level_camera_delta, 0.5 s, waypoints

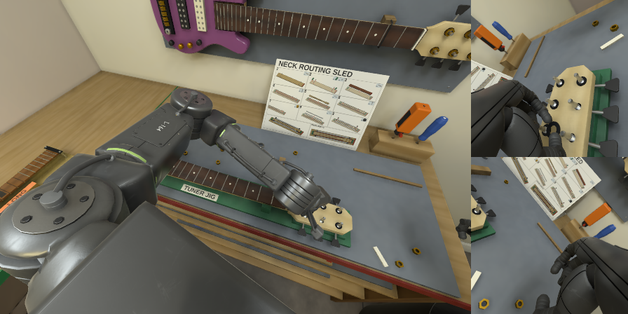R 490 434 91, 0 100 0, 8 0 100, 18, tips 14 18 90, 14 61 91, 5 36 62, -8 34 55, -18 33 50. L 212 513 207, 0 100 0, -90 0 -45, 7, tips 14 -23 92, 15 -50 92, 5 -37 56, -8 -35 50, -18 -34 46. Base. Head 33 52. Camera 617, 0 79 61, 100 0 0

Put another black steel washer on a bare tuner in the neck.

R500500500500500500501t500500500i501500500m500500500r500500500l500500499 L502517503501500505493t500498499i501505498m500499500r500500499l500500500 B500500500
